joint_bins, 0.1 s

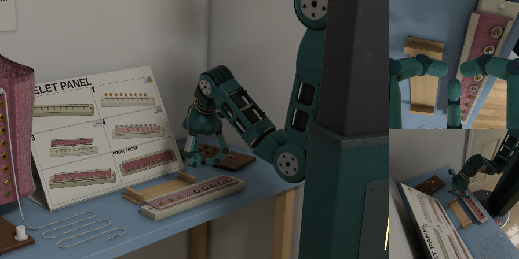R joints -30 0 128 -17 -92 -158, 379 134 813, -1 0 -100, -100 -3 1, 19, tips 0 -18 136, 15 9 136, -15 9 136. Torso joints 617. Base. Camera -1028 729 1391, 88 -36 -30, -37 -93 3

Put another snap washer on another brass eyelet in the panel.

137 136 118 125 127 134 33 128 128 128 128 128 128 128 128 128 128 128 128 128
